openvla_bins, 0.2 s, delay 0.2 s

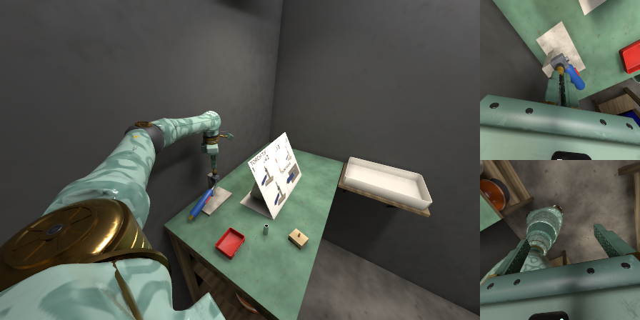R 386 280 53, 0 85 52, 67 39 -64, 110. L -122 26 780, 0 86 52, 18 51 -84, 6. Base. Head 48 31. Camera 1504, 0 -85 -52

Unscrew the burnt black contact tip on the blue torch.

128 128 128 128 128 128 255 128 128 128 128 83 100 0 128 128 128 128 128
